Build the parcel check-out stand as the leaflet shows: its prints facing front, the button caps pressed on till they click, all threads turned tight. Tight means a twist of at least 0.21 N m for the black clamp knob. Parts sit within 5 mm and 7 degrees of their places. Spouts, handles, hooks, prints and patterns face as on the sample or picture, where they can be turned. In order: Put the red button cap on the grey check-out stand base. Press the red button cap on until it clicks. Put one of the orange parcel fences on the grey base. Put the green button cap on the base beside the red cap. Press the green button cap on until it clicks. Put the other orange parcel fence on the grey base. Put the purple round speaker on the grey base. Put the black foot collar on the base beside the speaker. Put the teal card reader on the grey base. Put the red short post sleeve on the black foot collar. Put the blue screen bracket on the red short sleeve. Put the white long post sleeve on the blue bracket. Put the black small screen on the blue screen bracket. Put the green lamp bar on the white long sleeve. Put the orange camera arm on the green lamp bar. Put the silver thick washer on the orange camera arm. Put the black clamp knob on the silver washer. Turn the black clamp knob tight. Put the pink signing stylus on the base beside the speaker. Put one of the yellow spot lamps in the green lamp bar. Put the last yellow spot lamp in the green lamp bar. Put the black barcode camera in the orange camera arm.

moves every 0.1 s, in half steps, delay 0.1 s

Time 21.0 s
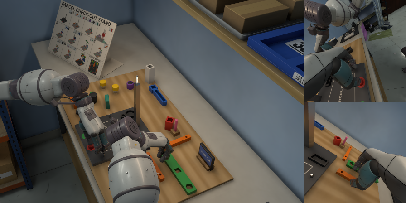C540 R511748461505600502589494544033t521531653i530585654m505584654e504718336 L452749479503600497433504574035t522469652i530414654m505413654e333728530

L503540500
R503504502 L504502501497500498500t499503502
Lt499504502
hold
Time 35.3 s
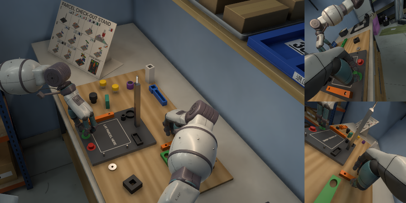C540 R531748490497600505451494587033t521532653i530585654m505584655e512699362 L439748498505600498417505555013t522459654i530427654m506426655e307715530

L499510502
L500510500
L500512500
L500512500
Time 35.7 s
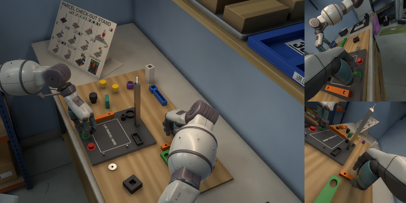C540 R531748491497600505451494587033t521532653i530585654m505584655e512699362 L439750499505600498417505555013t522459654i530427654m506426655e307715529

L500512500
hold
hold
L500502500t500489497i499506498m500506498
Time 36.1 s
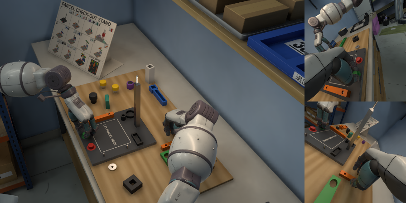C540 R531748491497600505451494587033t521532653i530585654m505584655e512699362 L439752499505600498417505555013t522460654i530427654m506426655e306716529

Lt500495499i500503499m500502499
Lt500501500i500499500m500499500
hold
Lt500501500i500499500m500499500
Li500499500m500499500
Lt500502500i500498500m500498500
Lt500506500i500493500m500493500
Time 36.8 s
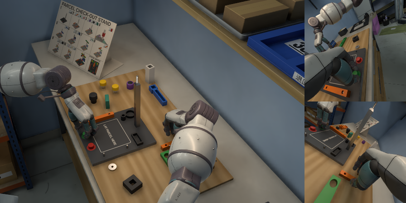C540 R531748490497600505451494587033t521532653i530585654m505584655e512699362 L439752499505600498417505555017t522462654i530425654m506424655e306716529

Lt500510499i500488500m500489499
Lt500508499i500490500
Li500495500m500495500
Lt500501500
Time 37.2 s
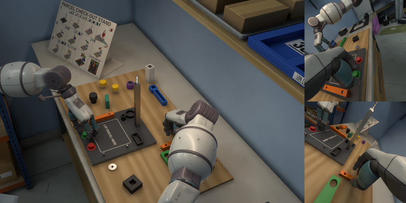C540 R531748491497600505451494587033t521532653i530585654m505584655e512699362 L439752499505600498417505555036t522470653i530414654m506414654e306716529

hold
L507484498
L512468494
L526472487
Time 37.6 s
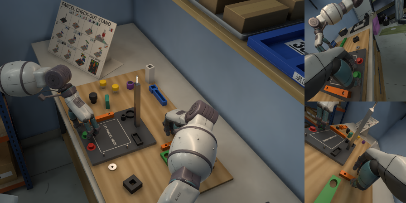C540 R531748491497600505451494587033t521532653i530585654m505584655e512699362 L440750498505600498417505555037t522471653i530414654m506413655e307716529

L538490481
L532500485
hold
hold
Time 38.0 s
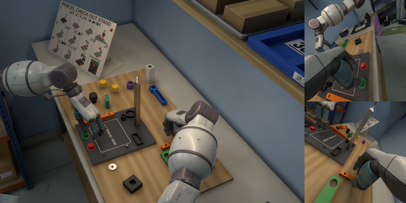C540 R531748490497600505451494587033t521532653i530585654m505584655e512699362 L446748495505600498417505555037t522471653i530414654m506413655e315718531

hold
hold
hold
L500502500
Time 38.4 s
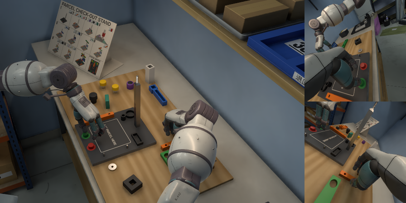C540 R531748491497600505451494587033t521532653i530585654m505584655e512699362 L446748495505600498417505555037t522471653i530414654m506413655e315718531

L500508500
L500510500
L500512500
L500516500
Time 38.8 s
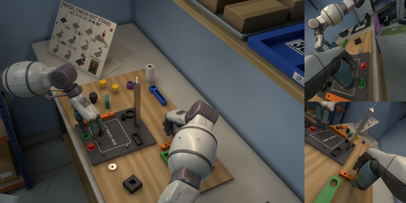C540 R531748490497600505451494587033t521532653i530585654m505584655e512699362 L446748495505600498417505555037t522471653i530414654m506413655e315719531

L500520500t499500500
L500524500
L502528501t499500501
L502532501
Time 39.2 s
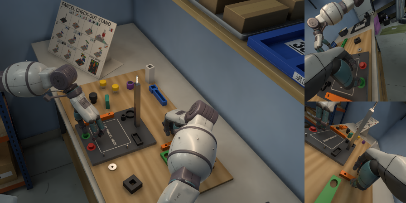C540 R531748490497600505451494587033t521532653i530585654m505584655e512699362 L446749495504600499417504555036t521470652i530414654m506413655e315719531

L503536500
L503540500
R505504504 L503502502497500498500t500502502
Lt501503502
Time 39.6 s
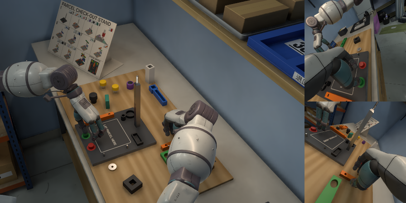C540 R530748490497600505451494587033t521532653i530585654m505584655e512699362 L445749495502600500417502555034t520468652i530414654m506413655e316718532

hold
Lt501500500
Lt500500499
hold
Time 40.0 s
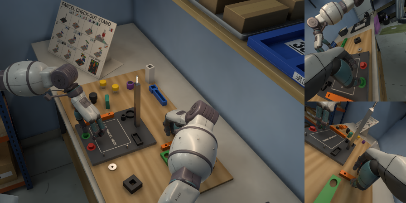C540 R531748490497600505451494587033t521532653i530585654m505584655e512700362 L446749496503600499417503555037t520470654i530414654m506413655e316718532

L501498498497500498500
L501482498
L501474498
L500482500
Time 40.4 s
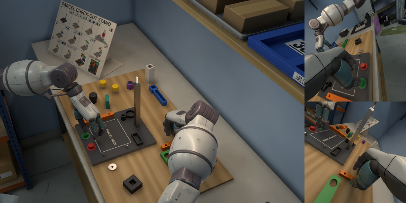C540 R531748491497600505451494587033t521532653i530585654m505584655e512700362 L446746496504600498417505555037t521471653i530414654m506413655e315718532

L498494499
hold
hold
R500518500 L509500520500496500500t500503500i499496500m500497500
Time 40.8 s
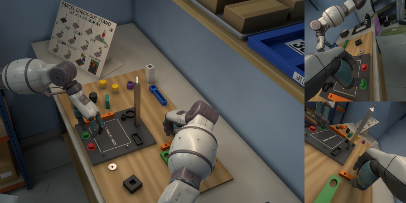C540 R531748490497600505451494587033t521532653i530585654m505584655e512699362 L446745495505600498417505555037t521471653i530414654m506413655e316717532

R500536500t500502500m501498500 L519500543500494500500t500507500i499493500m500493500
R499542502t500505500i500496500m501495500 L528498568500490500500
R499534502t500505500m500495500 L534496586500488500500i500496500
R500520500t500505500m500495500 L537494595500486500500
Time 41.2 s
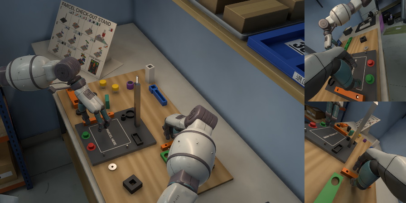C540 R531755491497600505451494587028t522534653i530583654m506581655e511702363 L451744506505600498414505550049t521477653i529407654m506407655e317716533

Rt500504500i500496500m500495500 L537494595500486500500e529502508
Rt500504500m500495500 L535490597502484501500e532502508
Rt500504500i500496500m500495500 L535488597502484501500
Rt500504500i500496500m500498500 L534488599503484500500
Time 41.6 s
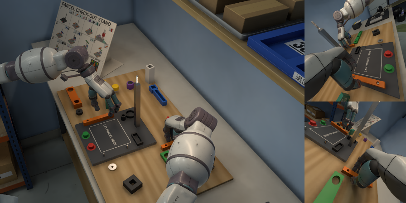C540 R531756491497600505451494587018t522539653i530579654m506576655e510703363 L458742527504600498409505540051t521477653i530406654m506406655e324716536

Rt500499500m500500499 L534492599503486500500
Ri500496500 L537494598503486500500
Rt500505499i500499500m500497499 L540496598503484500500
R500502500t501516496i500494498m500494499 L541500596502484501500
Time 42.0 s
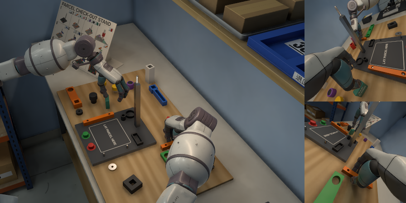C540 R531756491497600505451494587017t522538653i530575655m506575654e510703363 L466740548504600499405504530051t521477653i530406654m506406655e332715538

Rt502524492i499489495m500492497 L542504595500484500500
Rt502525491i499486495m500491496 L542510595501484498500
Rm501490496 L539514595503482500500
L537514591503482500500
